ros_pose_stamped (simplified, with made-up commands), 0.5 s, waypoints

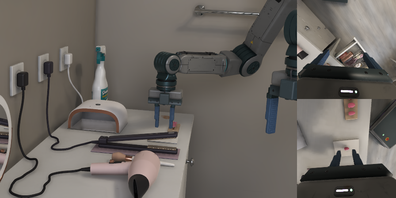R 493 -440 56, -1 0 -100, -70 71 0, 36. L 724 239 233, 0 0 -100, 0 100 0, 110. Camera 1534 801 499, -60 -77 -22, -79 61 5
right_pose: {position: {x: 0.4934, y: -0.4403, z: 0.0559}, orientation: {x: 0.380, y: -0.925, z: -0.001, w: 0.002}}
right_gripper: {position: 0.0359}
left_pose: {position: {x: 0.7243, y: 0.2390, z: 0.2330}, orientation: {x: 0.000, y: -1.000, z: -0.001, w: 0.001}}
left_gripper: {position: 0.1100}

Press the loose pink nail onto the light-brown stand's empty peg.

right_pose: {position: {x: 0.4935, y: -0.4406, z: 0.0552}, orientation: {x: 0.383, y: -0.924, z: -0.001, w: -0.001}}
left_pose: {position: {x: 0.7242, y: 0.2389, z: 0.2330}, orientation: {x: 0.000, y: -1.000, z: -0.001, w: 0.001}}
